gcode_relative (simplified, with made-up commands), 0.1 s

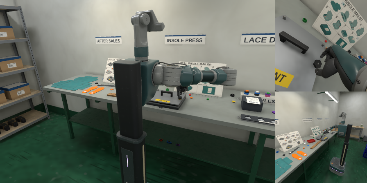R 507 -95 84, 0 0 -100, 100 -3 0, 28, tips 15 17 124, 15 76 125, 7 44 74, -10 40 65, -22 40 58. Base. Camera -743 -427 603, 81 47 -35, 48 -87 -4

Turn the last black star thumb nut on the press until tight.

G91 G1 X-3.9 Y0.2 Z12.8 A0.0 B0.0 C0.0 S34.5
M100 (thumb) 0.4 -4.6 0.0
M100 (index) 0.0 4.6 0.0
